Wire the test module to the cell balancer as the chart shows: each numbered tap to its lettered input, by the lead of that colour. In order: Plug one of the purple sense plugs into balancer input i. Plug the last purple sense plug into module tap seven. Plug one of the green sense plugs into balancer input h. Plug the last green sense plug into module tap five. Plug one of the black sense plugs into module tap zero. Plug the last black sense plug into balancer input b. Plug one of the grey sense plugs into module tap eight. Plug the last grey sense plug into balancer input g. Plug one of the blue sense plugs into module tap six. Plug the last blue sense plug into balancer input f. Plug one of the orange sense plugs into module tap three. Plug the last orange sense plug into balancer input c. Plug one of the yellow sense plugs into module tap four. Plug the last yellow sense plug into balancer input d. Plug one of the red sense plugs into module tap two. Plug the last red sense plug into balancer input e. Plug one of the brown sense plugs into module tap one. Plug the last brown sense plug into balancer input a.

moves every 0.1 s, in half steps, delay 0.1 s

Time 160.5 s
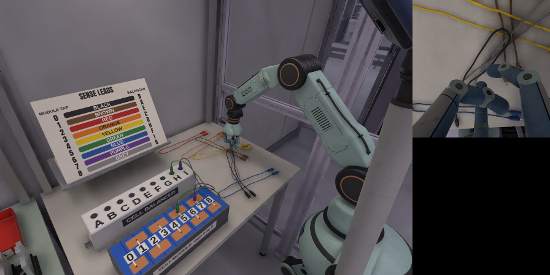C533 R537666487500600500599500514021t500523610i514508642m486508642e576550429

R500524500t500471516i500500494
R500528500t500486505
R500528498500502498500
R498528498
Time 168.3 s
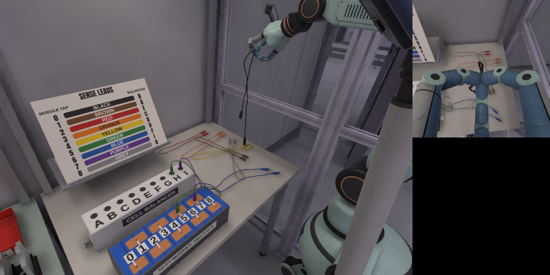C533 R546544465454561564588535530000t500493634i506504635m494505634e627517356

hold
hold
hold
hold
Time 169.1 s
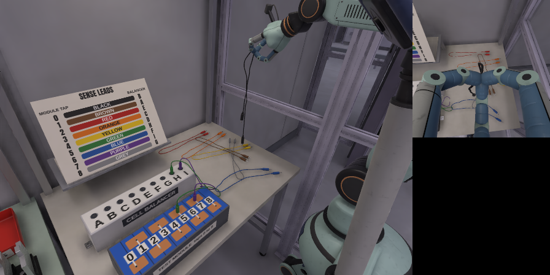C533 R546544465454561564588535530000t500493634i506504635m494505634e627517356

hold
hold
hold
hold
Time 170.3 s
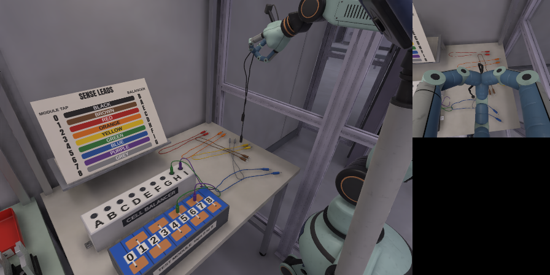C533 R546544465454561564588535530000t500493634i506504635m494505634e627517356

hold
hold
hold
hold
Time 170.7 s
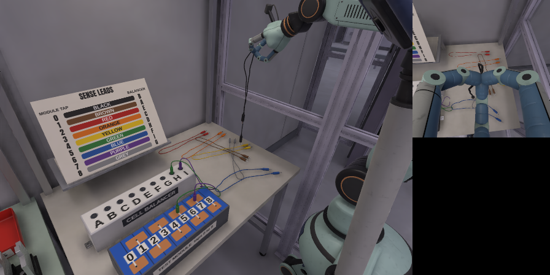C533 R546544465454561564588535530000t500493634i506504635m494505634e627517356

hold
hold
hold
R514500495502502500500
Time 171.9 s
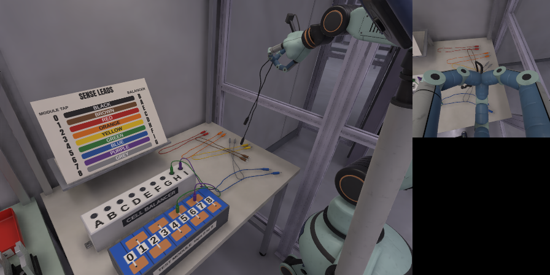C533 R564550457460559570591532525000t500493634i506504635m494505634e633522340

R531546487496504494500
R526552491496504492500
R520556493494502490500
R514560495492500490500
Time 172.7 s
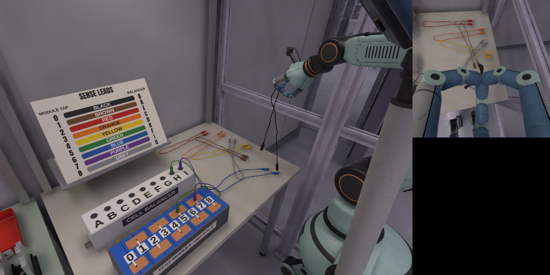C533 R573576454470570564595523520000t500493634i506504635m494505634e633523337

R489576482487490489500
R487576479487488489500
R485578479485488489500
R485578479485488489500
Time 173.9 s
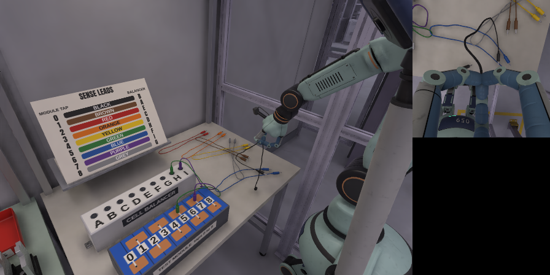C533 R561628438480593530590505544000t500493634i506504635m494505634e620516367

R464572462485478489500
R462574460485478487500
R462574458487476487500
R462574456487476489500
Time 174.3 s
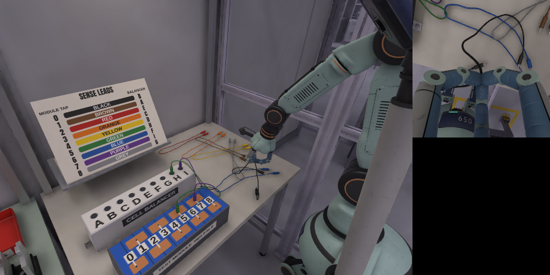C533 R553644429487598517582501558000t500493634i506504635m494505634e607517381

R460574456487476489500
R460576456489476488500
R460576456490476490500
R458578454490476490500
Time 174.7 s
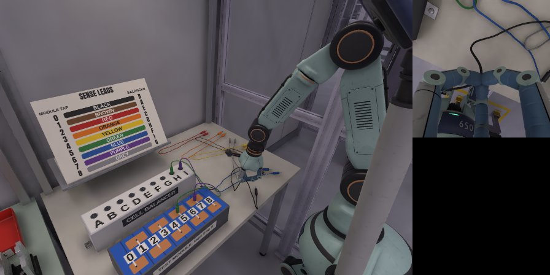C533 R545661419494600507570499572000t500493634i506504635m494504634e590523392

R460574454492478492500
R466562461494482494500
R477546471496486496500
R487524485498492500500
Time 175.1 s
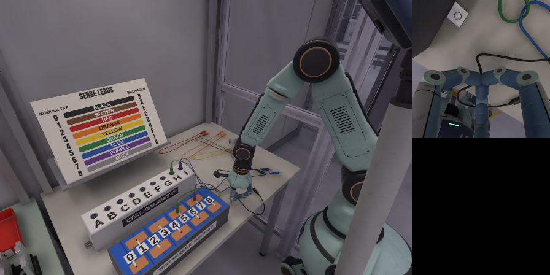C533 R537676410500600501558499582000t500493634i506504635m494504634e571533397

R496508494
hold
hold
hold
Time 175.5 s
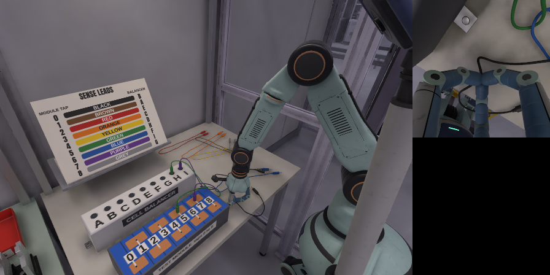C533 R536678409500600500556500583000t500493634i506504635m494504634e568535398

Rt500499500i498498500m502498500
Rt500496500i505502503m495502503
Rm495502503
Rt500496500i505503503m495503503
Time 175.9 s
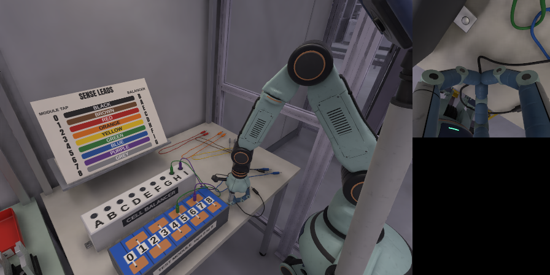C533 R536678409499600500556500583002t500490634i508504636m493505636e568535398

Rt500496501i505503503m495503503
Rt500496501i505503503m495503503
Rt500496501i505503503m495503503
Rt500496501i505503503m495503503
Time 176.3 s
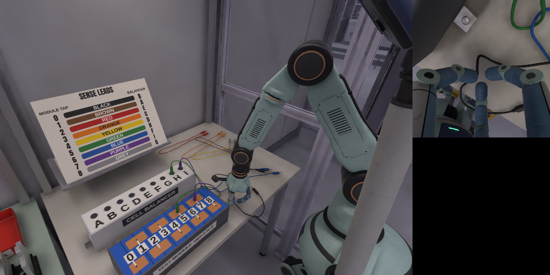C533 R536678409499600500556500583015t500486635i514508640m486508639e568535398

Rt500496501i505503503m494503503
Rt500496500i505503502m494503502
Rt500496500i505503502m494503502
Rt500495501i506503502m494503502
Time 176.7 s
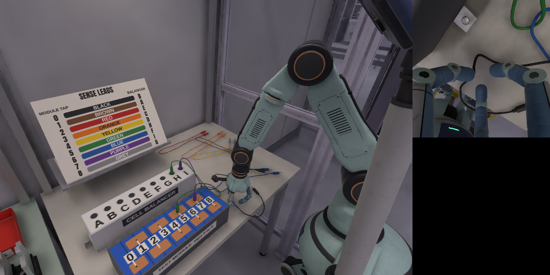C533 R536678409499600500556500583027t500481636i520511643m480512642e568535398

Rt500493504i506503502m494503502
Rt500496504i506504502m494503502
R500488500t500490508i507505502m493504502
R500466500t500491507m495503502
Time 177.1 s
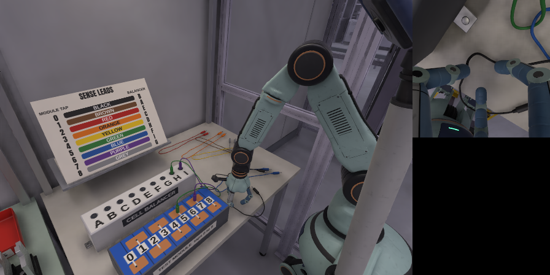C533 R536677409500600500556500583042t500474640i527515645m473515645e568535398

R500444500t500491505
R502426500t500496502
R500416500
R500414500
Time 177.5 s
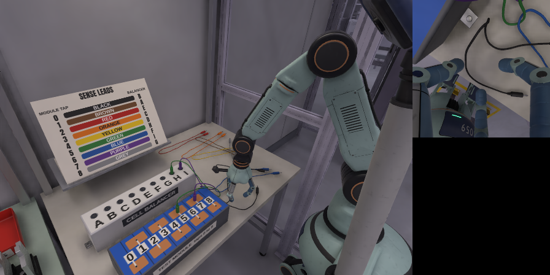C533 R536664409499600501556500583055t500464646i531518646m469518646e577528394

R500424500
R500440500
R498460500
R498482500
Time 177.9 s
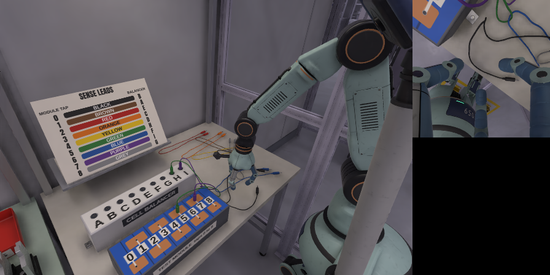C533 R536649409499600501556500583055t500464646i531518646m469518646e590522388

hold
hold
hold
Rt500510502i492495501m508496501
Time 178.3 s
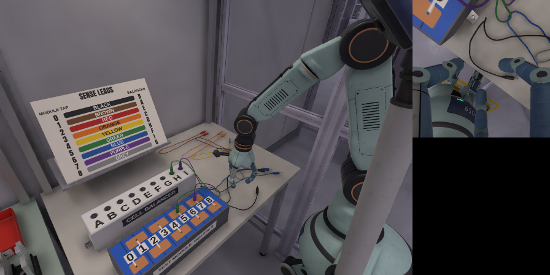C533 R536648409499600500556500583055t500464646i531518646m469518646e591521387

Rt500515499
Rt500524492i492495501m509495501
Rt500527485i491494499m510494499
Rt500525484
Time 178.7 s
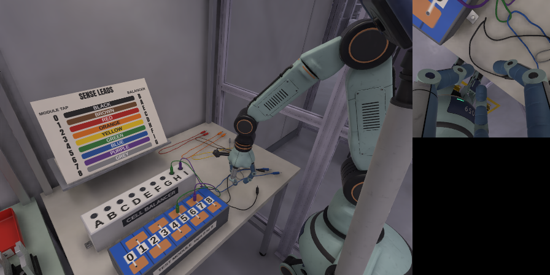C533 R536648409500600500556500583030t500485642i523513648m477513648e591521387

Rt500520486
Rt500516488
Rt500514489
Rt500513489i499500500
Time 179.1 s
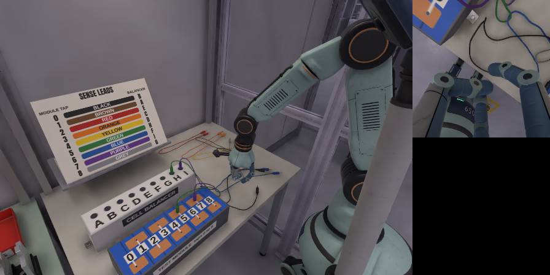C533 R536648409499600500556500583017t500511624i517510646m484509647e591521387

Rt500512484
Rt500511485
Rt500506490
R502496504t500502493
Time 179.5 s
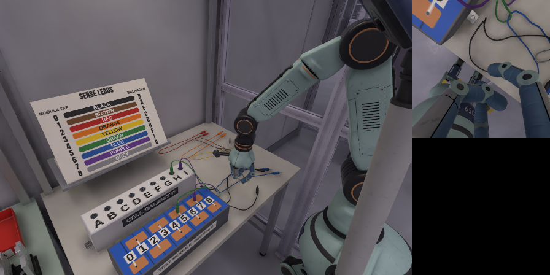C533 R536648409499600500556500583027t500527607i517510646m484509647e591521387

R509480520502500502500
R516466539504498504500t500500495
R525480563504476494500
R529500579501452478500
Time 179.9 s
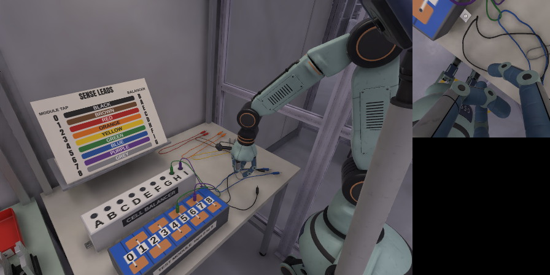C533 R538643415498600502553499584028t500527601i517510646m484509647e595520386

R525514573497444472500
R521518563493444472500t500500501
R520520553489444474500
R518522549487446475500t500501502
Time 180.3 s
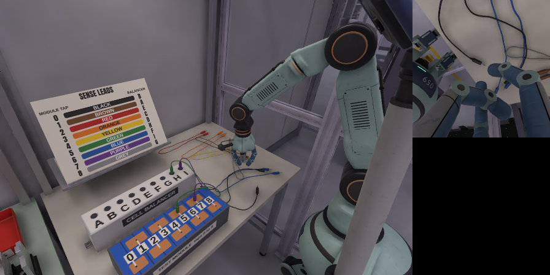C533 R544646430517599501515497599028t500528600i516510646m484509647e588524393

R516522547483448475500t500501502
R516522543481450477500
R516522541479450477500t500500501
R518524541477450477500
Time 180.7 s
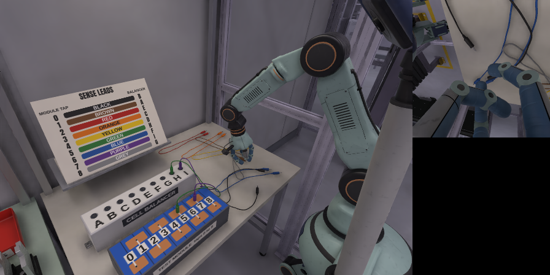C533 R549650440534594497476512596028t500529602i516510646m484509647e579531403

R516524541473450479500
R516524541471452479500
R518528541471454479500
R518530543467454479500
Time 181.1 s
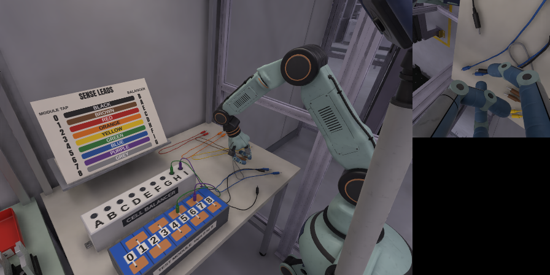C533 R553655449551586493448537577028t500528602i516510646m484509647e570540411

R520532545465456480500
R522536547461458480500
R524542549457460480500
R528550549457462482500
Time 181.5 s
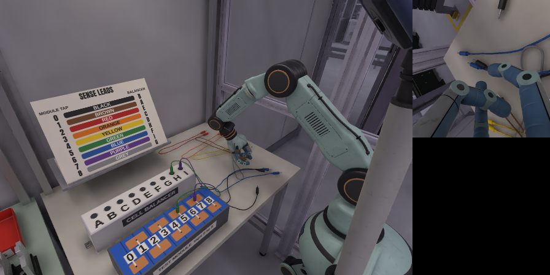C533 R558662459565575488435563543028t500528602i516510646m484509647e563553421

R528554541463472486500
R527550529474484489500
R517530515488492493500
hold
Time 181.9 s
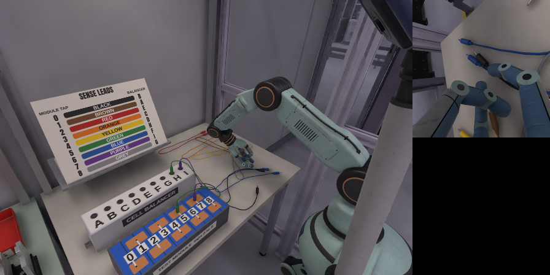C533 R564672467575564483437577514028t500528602i516510646m484509647e559570431

hold
hold
R500502500
R508502500
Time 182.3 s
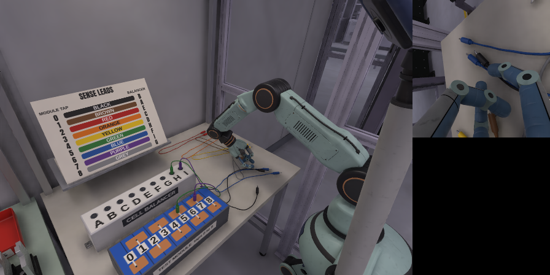C533 R564672467575564484438577513028t500528602i516510646m484509647e559571432

R520504495
R532514493
R538526492502500502500
R534532493
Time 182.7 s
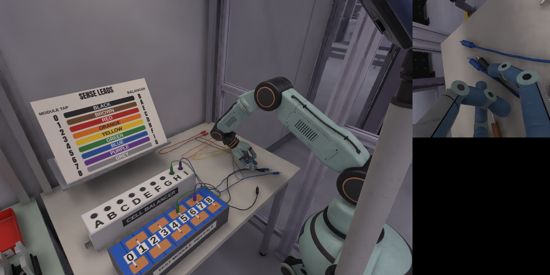C533 R569675466575564484438577514028t500528602i516510646m484509647e560570433

R520530495
R510524498
hold
hold
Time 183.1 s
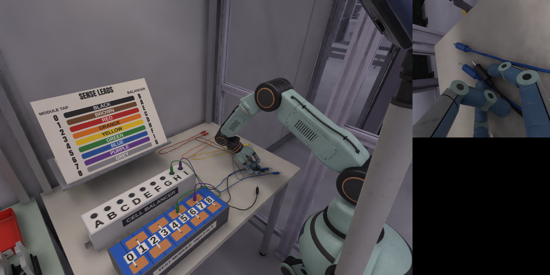C533 R573680465575564484437577514027t500528602i516509646m484509646e561572434

hold
R500502500500498500500
R502502500
R504504500
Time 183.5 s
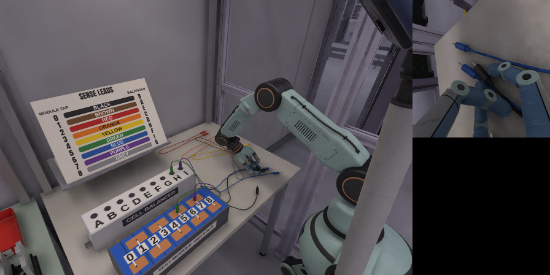C533 R573681465575564485437576513027t500528602i516509646m484508646e561572434

R506506500i501502501
Ri501503502
Ri502506503m499502501
Ri503508503
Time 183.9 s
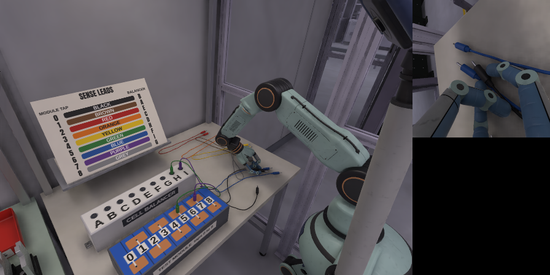C533 R574681465575565485437576513026t500528602i516507646m485508646e561572434

Ri504510503
Ri505512503
Ri502506501m512494495
Ri490496499m515492492
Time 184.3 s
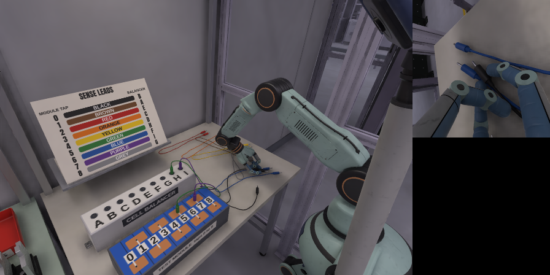C533 R574681465575564485437576513026t500528602i516508647m485508646e561572434

Ri485493492m515492491
Rm514493490
Rm515495490
Ri488499495m516497491
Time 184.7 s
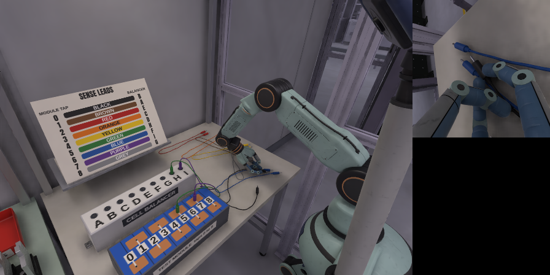C533 R574681465575564485437576513018t500528602i513502645m491502642e561572434

Ri489502496
hold
Rt500500498i489502496m515497491
Rt500499497m514496491
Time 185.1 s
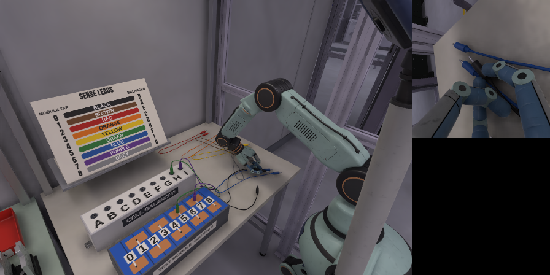C533 R574681465575564485437576513018t500528602i514502645m492502642e561572434

hold
hold
R498470498502500504500
R494434498504500508500
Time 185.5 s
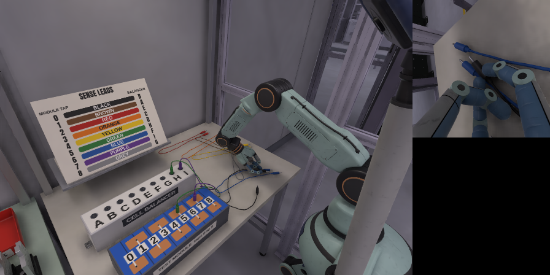C533 R574681465575565485437576513017t500527599i514502645m492502642e561572434

R486402495507498514500
R475388489505496518500
R461386484497492524500
R449392480491490530500
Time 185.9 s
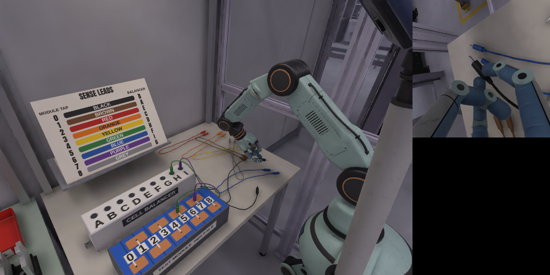C533 R570659463567574489428567514017t500527600i514502645m492502642e567554426

R439396471487486535500
R430406465484480537500
R422416457482474539500
R418426452480472539500
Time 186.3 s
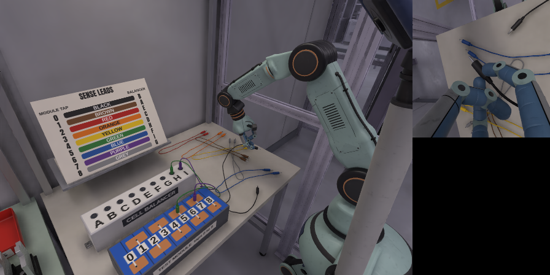C533 R555638456546588489411546498017t500527599i514502645m492502642e576537413

R416436446478468539500
R413444442476464539500
R413452438474462539500
R413460438474462539500
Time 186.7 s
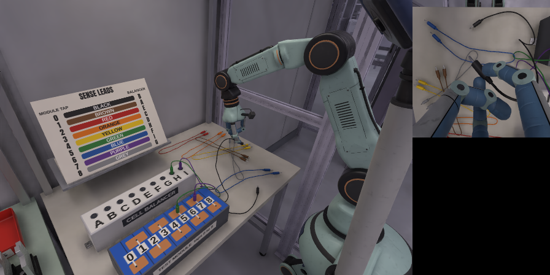C533 R536625444523596483406517469017t500527599i514502645m492502642e581530403

R413466434474460539500
R417472432476460537500
R417478428476460535500
R417484426476460535500
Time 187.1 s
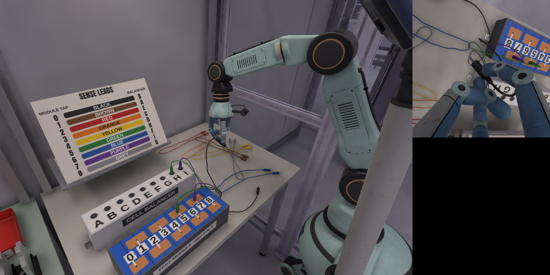C533 R517617429503595469420484442017t500527600i514502645m492502642e581529400

R414488422474460537500
R414492418474458537500
R418498413476460535500
R418502409478462535500
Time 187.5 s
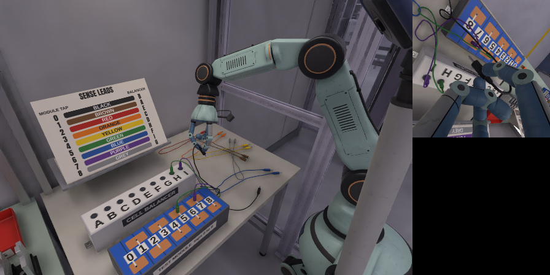C533 R498614411491587452449455427017t500527599i514502645m492501642e575531399

R420506407477464533500
R422512405477466531500
R426518405481468529500
R430522403483470525500
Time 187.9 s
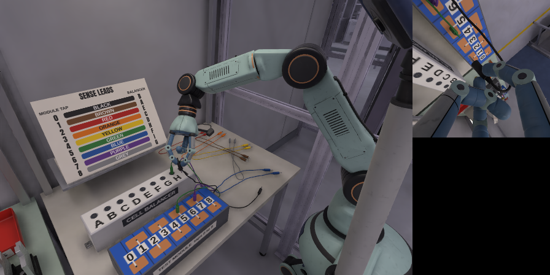C533 R481615390487576436483435426017t500527600i514502645m492502642e565537398

R432528399489474517500
R433534397494476510500
R439540395496478506500
R445548396496480506500
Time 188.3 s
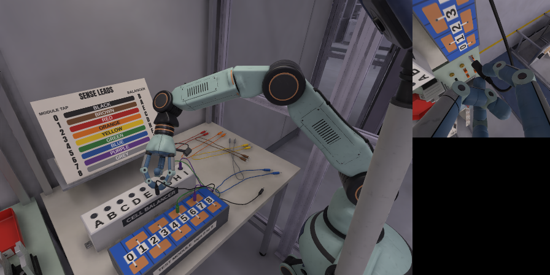C533 R466620368493571429505430429017t500527599i514502645m492502642e552547393

R451558398498482504500
R458568402498484502500
R468582411498486498500
R479592425498488496500
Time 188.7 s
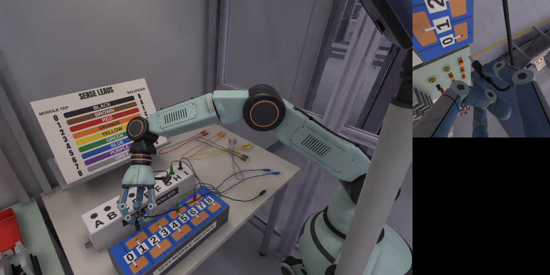C533 R457633347502569428517429432017t500527599i514502645m492502642e539561385

R488588448498494494500
R495570476498498494500
R500540492
R500514498
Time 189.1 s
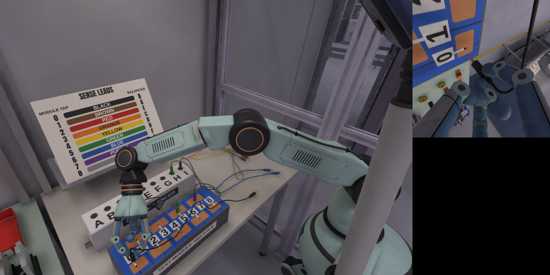C533 R454649338509568427517427434017t500527600i514502645m492502642e531576379

hold
hold
hold
hold
R504504502496498502500
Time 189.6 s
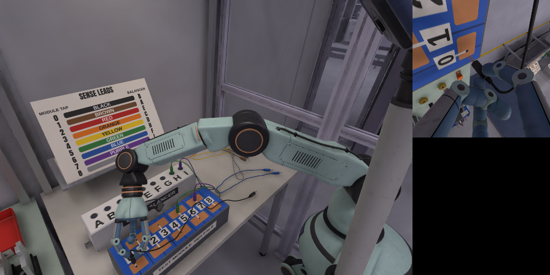C533 R454650337509568427517427434017t500527599i514502645m492502642e530577379

R506506504492498502500
R504508504
R500508502
R500512500
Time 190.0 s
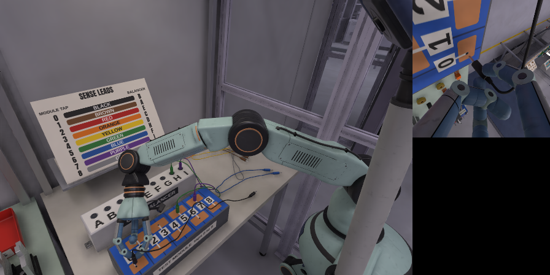C533 R455651338508566425518425436017t500527600i514502645m492502642e530578380

R500514500
R500514502
R500514502
R500512500
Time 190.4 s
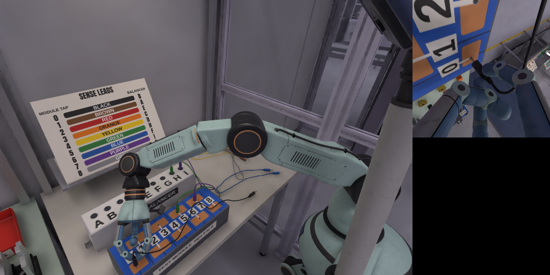C533 R455654338509566425518425436017t500527599i514502645m492502642e530579380

R500510498
hold
hold
Rt500501503i506503500m496503500
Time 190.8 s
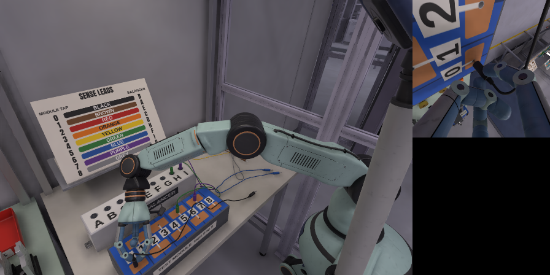C533 R455655338508566425518425436017t500527599i514504645m492502642e529580380

Rt500501502i507504499m493504499
Rt500500499i507504499
Ri505504500m491505501
Ri500502502m494505504
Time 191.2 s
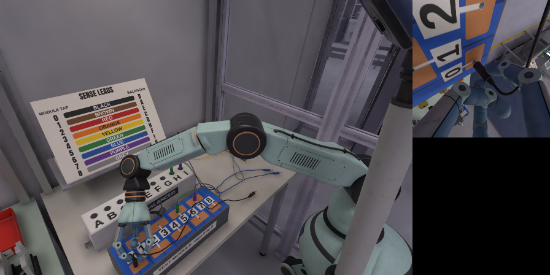C533 R455656338509566425518425436025t500528601i519507644m487505641e529580380

Ri497501502m498503504
Rt500500501
Ri497500501m502501502
Rt500501501
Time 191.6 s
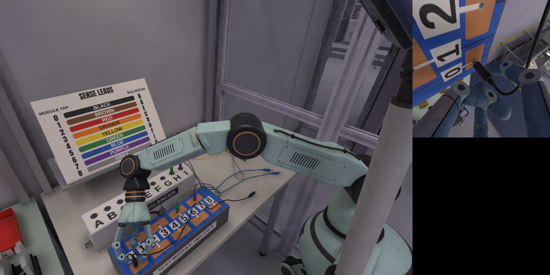C533 R455656338509566425518425436029t500527599i519509646m482509645e529580380

Rt500501502
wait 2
R502492500
R506484500
R504486498
